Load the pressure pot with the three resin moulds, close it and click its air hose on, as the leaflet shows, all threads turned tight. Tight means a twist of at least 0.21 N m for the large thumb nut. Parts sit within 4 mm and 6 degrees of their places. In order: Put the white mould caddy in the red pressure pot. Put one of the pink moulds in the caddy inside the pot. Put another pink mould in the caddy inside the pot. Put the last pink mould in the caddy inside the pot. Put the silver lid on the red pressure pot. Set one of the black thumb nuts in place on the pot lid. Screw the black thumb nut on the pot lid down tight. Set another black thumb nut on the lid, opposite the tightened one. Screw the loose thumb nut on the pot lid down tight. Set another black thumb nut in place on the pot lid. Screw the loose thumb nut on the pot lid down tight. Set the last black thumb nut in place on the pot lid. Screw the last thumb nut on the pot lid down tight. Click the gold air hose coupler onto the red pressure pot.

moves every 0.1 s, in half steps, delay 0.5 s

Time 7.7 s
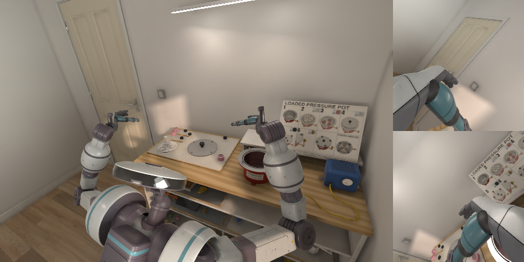C528 R551615484433526569574515566119t521486652i530630654m506630655e588702383 L382616539567523571570514430119t521513652i530370654m506370654e310708466

hold
R500498500 L500498500
R498490499e498492499 L498492499e504494501
R499482497e496482499 L499482497e507488503
R499472497e493474495 L499474497e509482504
R499468497e493468495 L499468497e508474501
R498460499e492460493 L498460499e506466500
R498454499e492454493 L500454500e504458500
R500446500e491448495 L501448498e504452501
R501442498e493444497 L501442498e501446503
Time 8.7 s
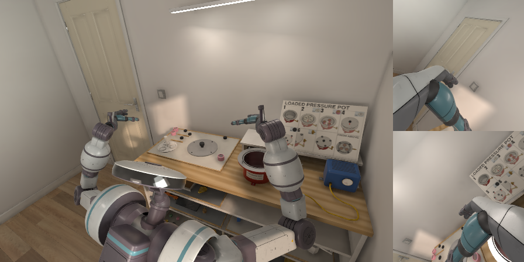C528 R550612484433526569574515566119t521486652i530630654m506630655e587699383 L382613539567523571570514430119t521513652i530370654m506370654e311706466

R500446500501500498500e493446497 L500444500e502448501
R500450500e491450495 L500448500e503452499
R500452500e493452495 L500452500501500498500e504456500
R500454500e494456493 L500456500e504460500
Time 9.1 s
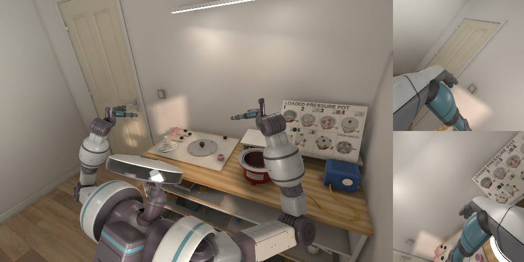C528 R550604484433525569574515566119t521486652i530630654m506630655e586692382 L382606539567523571569514429119t521513652i530370654m506370654e312700467

R500458500e494456493 L500458500e504462500
R502456501e493456495 L500456500e504458500
R502452501e494454498 L500452500e504454501
R500454500e494456498 L500456500e504458501
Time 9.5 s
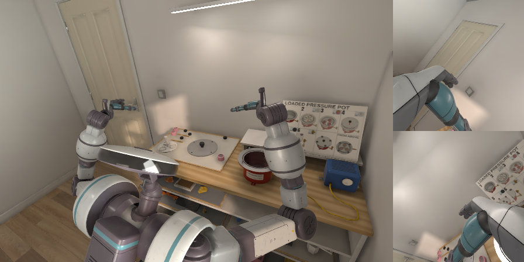C528 R550592484433526569574514566119t521486652i530630654m506630655e584679382 L382594538567523571570514430119t521513652i530370654m506370654e313687467

R500458500e495458496 L500458500e504460501
R500460500e495460496 L500460500e506462502
R500458500e495458496 L500458500e506460502
R500454500e494454498 L500454500e506458502
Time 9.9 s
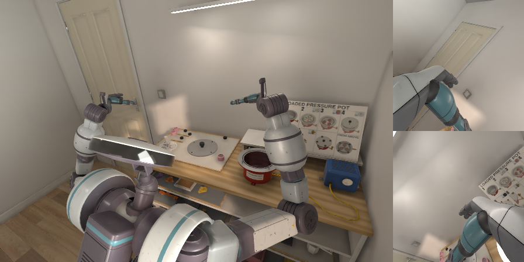C528 R550583484433526569574515566119t521486652i530630654m506630655e583669381 L382584538567523571570514430119t521513652i530370654m506370654e314678467

R500450500e496450499 L500450500e505454504
R500452500e496454499 L500452500e505456504
R500456500e494458498 L500458500e506460502
R500454500e494456498 L500454500e506458502
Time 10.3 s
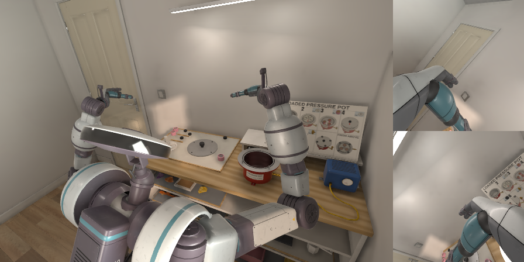C528 R550574484433526569574515566119t521486652i530630654m506630655e582661380 L382576538567523571570514430119t521513652i530370654m506370654e315670467

R500454500e495454496 L500454500e507460503
R500452500e495452496 L500452500e507458503
R500452500e495452496 L500454500e509458504
R498452499e495452496 L500452500e509458504
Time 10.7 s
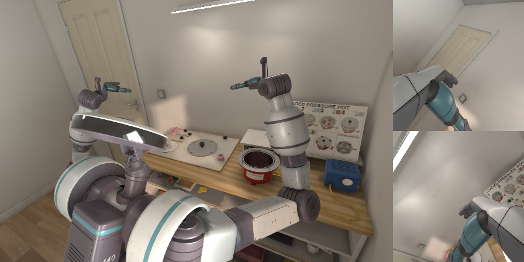C528 R550566484433526569574514566119t521486652i530630654m506630655e581653380 L382567538567522571570514430119t521513652i530370654m506370654e315663468

R498454499e494454493 L500454500e512460502
R501450498e494450493 L498450499e512458502
R501452498e492452493 L499452497e513460501
R501450498e492450493 L499450497e514458501
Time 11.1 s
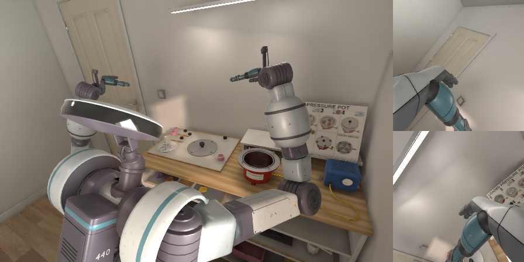C528 R550555484433526569574515566119t521486652i530630654m506630655e580641379 L382557538567522571570514430119t521513652i530370654m506370654e317652469

R500452500e491452490 L500454500e517462500
R500450500e491448490 L500452500e519460501
R500456500e490452487 L500454500e520464499
R500456500e488454487 L500454500e522464498
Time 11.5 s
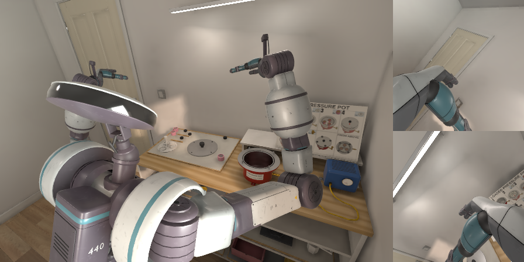C528 R550545484433526569574514566119t521486652i530630654m506630655e578631378 L381547538567522571570514430119t521513652i530370654m506370654e320644469

R500462500e485458483 L502462501e524470494
R499468502e484460481 L502468501e525476490
R501480503e484470481 L503478503e527484491
R503490503e487482489 L503486503499500502500e525492497
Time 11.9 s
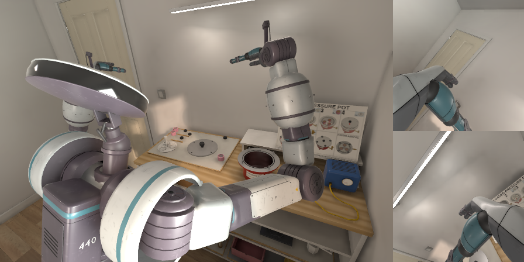C528 R550536483433526569574514566119t521486652i530630654m506630655e577623377 L381538538567522571570514430119t521513652i530370654m506370654e322638469

R504500506499500502500e493494497 L504498506e523500502
R504504506e497502503 L504502506e515502506
R501500503 L501500503e507500505
L498496499500500500500e503496503
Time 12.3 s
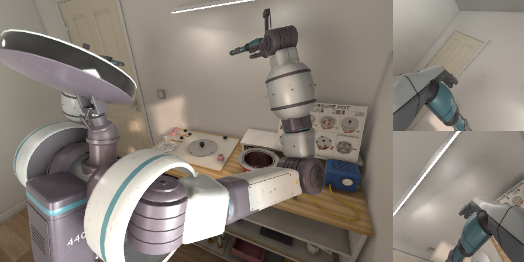C528 R550528484433526569574514566119t521486652i530630654m506630655e573613373 L381530538567522571570514430119t521513652i530370654m506370654e328631468

hold
hold
hold
B501503494
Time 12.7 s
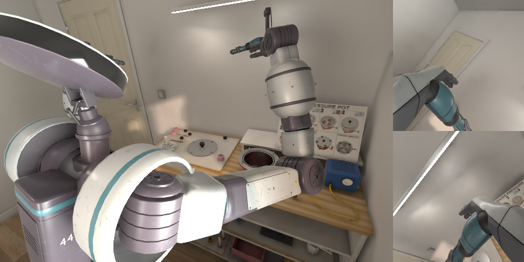C528 R551529485432525569573516566119t521486652i530630654m506630655e572613373 L382530539567523571569514429119t521513652i530370654m506370654e332631468

B504508483
B507516467
R499498504 B511523453
B514529441
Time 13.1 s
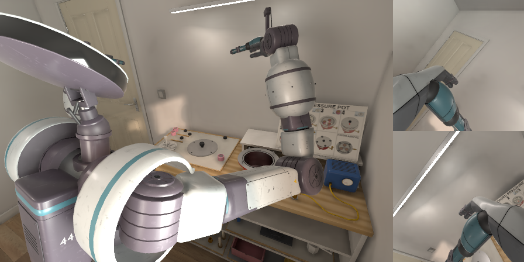C528 R551528484432525569573515566119t521486652i530630654m506630655e572613372 L382529539567524570569514429119t521513652i530370654m506370654e332631468

B516532432
B517534427
B517535426
B517534428
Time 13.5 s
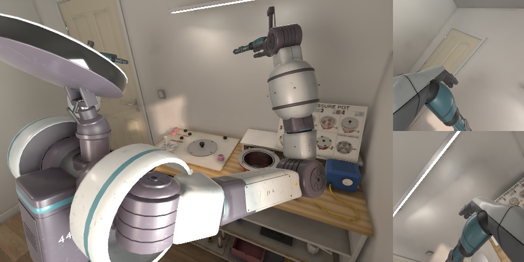C528 R555528481435525572576515563119t521486652i530630654m506630655e571613369 L389529543570523568566514427119t521513652i530370654m506370654e336631475

B515531434
B513527442
B510522454
B507515468
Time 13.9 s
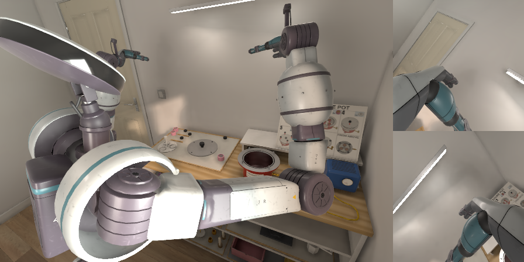C528 R574528465452525584588515546119t521486652i530630654m506630655e566613349 L425529560582524552550514414119t521513652i530370654m506370654e362631507

B504508484
hold
hold
hold
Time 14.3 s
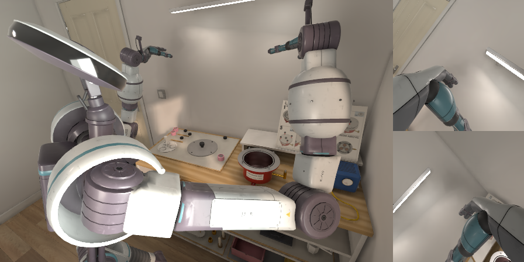C528 R588528448467525591594515529119t521486652i530630654m506630655e560613336 L458530569590524536534514407119t521513652i530370654m506370654e385631526

hold
hold
hold
Li499500500m500503500
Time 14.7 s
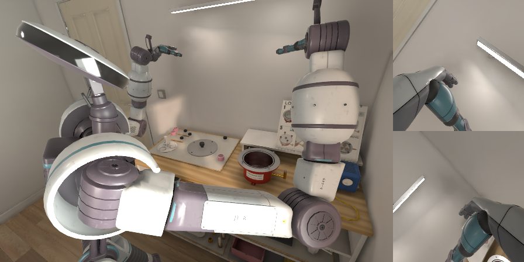C528 R591528444471525592595515525119t521486652i530630654m506630655e559613334 L466529569592524532530514406119t521513652i530370654m506370654e389631529

Li497500500m500524497
Li494500500m501558479
Li493500499m502568450
Lm502548445
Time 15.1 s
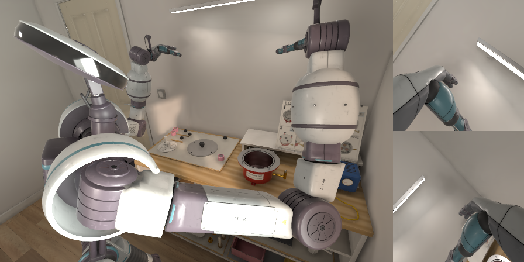C528 R591528444471525592595515526119t521486652i530630654m506630655e559613334 L466529569592523532530514406119t521513652i530370654m506370654e389631529

Lm502519461
hold
R500500500 Lm500501495
Lm500500498
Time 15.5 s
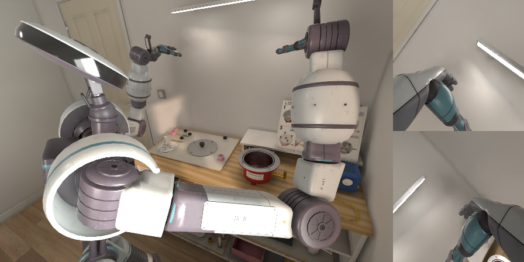C528 R591528444471525592595515526119t521486652i530630654m506630655e559613334 L466529569592523532530514406109t521514652i527370653m506398650e389631529

Ri499500500m500497500
Ri497500500m500476497
Ri494500499m501442479
Ri493500499m502432450
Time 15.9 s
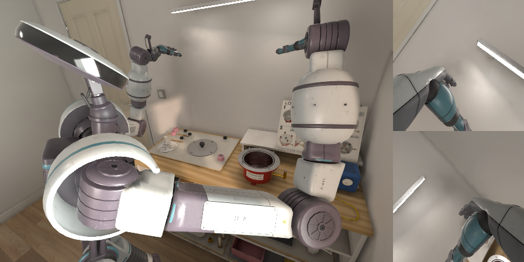C528 R591528444471525592595515526119t521486652i530630654m506630655e559613334 L466529569592523532530514406083t521514652i522375654m509446595e389631529

Rm502452445
Rm502481461
hold
Rm500499495
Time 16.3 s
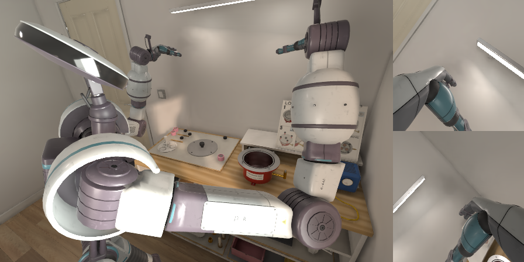C528 R591528444471525592595515526116t521486652i528629654m506615653e559613334 L466529569592523532530514406083t521514652i522375654m508445593e389631529

Rm500500498
hold
hold
hold
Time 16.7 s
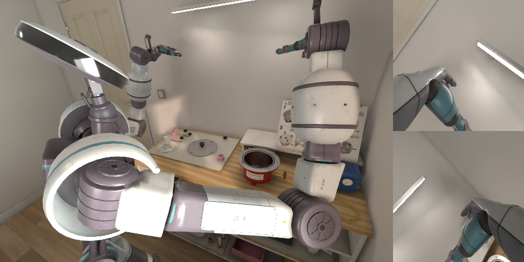C528 R591528444471525592595515525086t521486652i522629653m508555596e559613334 L466529569592523532530514406083t521514652i522375654m508445593e389631529

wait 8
R502510501494496498500t500502501i499491502 L496514500498504506500t500498501i499503501
R506520500488492498500t500506501i499487502 L489530502498508512500t500495501i499506500
R513534501482486495500t500509501i500485501 L481550504495514519500t500491501i500509500
R514542501478480491500t500511501i500488500 L477564504494518528500t500489501i500509499
R516550502472478489500t500511501i500490500 L473572503492520531500t500488501
R516552502472476489500i500490500 L473574503494520532500i500505499
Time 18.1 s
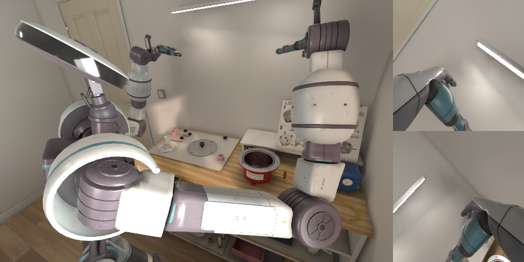C528 R591529444471527592595515526084t521486652i522628653m508555593e559612334 L466530569592525531529514405083t521514652i522375654m508445593e389631529

R517552500473476487500t500504498i500489500 L473576503496522533500t500496498i500507500
R516554502473476485500t500506499i500489500 L473578503495522535500t500494499i500510500
R516552502472478483500t500509499i500495500 L473576503498522533500t500492499i500511500
R516554504472478483500t500510500i500496500 L473576503500522534500t500490500i500511500
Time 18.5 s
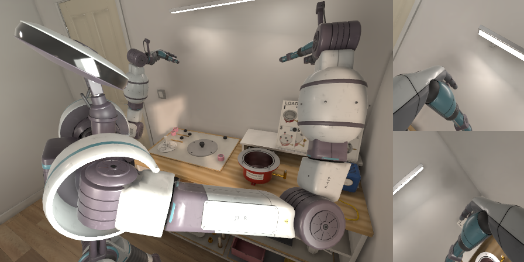C528 R593538444462541583592515535063t522499655i521610654m508555593e560609333 L461543569589541520516514402064t522501655i521387655m508445593e382635527

R514552503474476484500t500511500 L475578503500522534500t499489500i500511500
R513554505475476482500t500501500i500499500 L475578503501520535500t500488500i500505500e437498486
R513556505476478480500t500510500i501489499m500500498 L478578502504520534500t500489500i500505500e420492484
R514554503476478480500t500501500i500499500m500499500 L476578501504522534500t500501500i500501500e429494483
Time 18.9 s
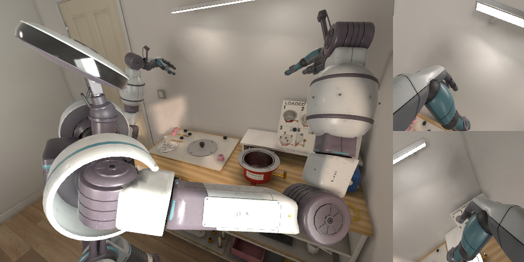C528 R596548443455557568588514546051t522505653i521598654m508555593e561606332 L456557569581558508500513401053t522495653i522396654m508445593e376638524

R512554502478478479500t500504500m500499500 L474578501505522532500t500493499i501512498m500500498
R513554505478476479500t499502500m500500501 L477578500507522533500t500501500i500501500m500500499
R513558505479476477500t500503500 L478580500509520533500t500496500i500500501m500500501
R513556505479476477500t500502500i500501500 L478580500509520531500t500496500i500502500m500500501
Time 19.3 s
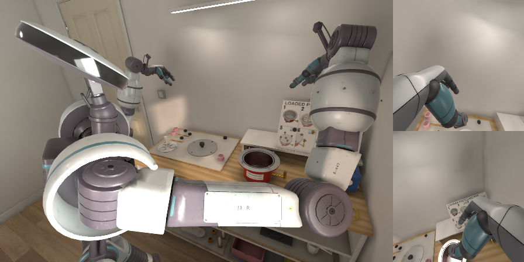C528 R599561444454576546580512559040t522515653i522595654m508555593e562601334 L450576569563577497480512403033t521480653i522407655m508446593e363639520

R510556502482478476500 L477580500510520530500t501482497i502518496m500500497
R509554504482478474500 L477580498512522530500t500499500i500499500m500500501
R510556502482476474500 L475580497514522531500t500502501m500500501
R509556504484476475500 L478580496514522531500
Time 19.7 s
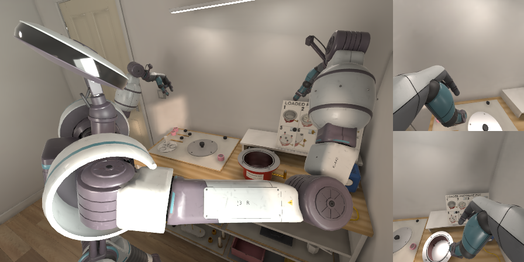C528 R602573443460588527571511570035t521519653i521595654m508554593e562599336 L444592569543590493463510407029t521478653i522411654m509446592e354641516

R510558502487478473500 L478582496514520529500
R508558501487478472500 L478582496517520528500t500501500
R506558500487476472500 L476582495517520528500
R506558500487476472500 L474582494520522527500
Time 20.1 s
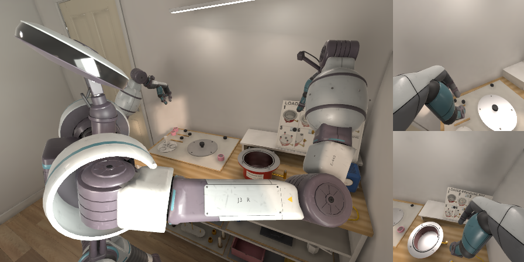C528 R605584443474596509560509579035t521520653i522596654m508554593e562599336 L439609569522597496448508415021t521471653i523414654m509446593e347644511

R508558501489476472500 L476582495520522527500
R509560499492476471500e496520473 L476584495520522525500
R509558499492476471500 L476582495521520523500
R507560498494478470500 L474584494523520524500
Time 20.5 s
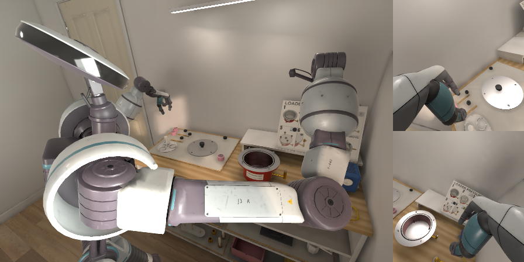C528 R607596443492600497548506587035t521520653i522596654m508554593e562602334 L433626568502600505435505424026t521474653i522410655m509446593e340647504

R507560498494478470500 L475582492524520522500
R507560498496476471500 L477576493522520519500
R507558498496476471500 L481560495518516515500
R508554497497480473500 L486544497513510511500
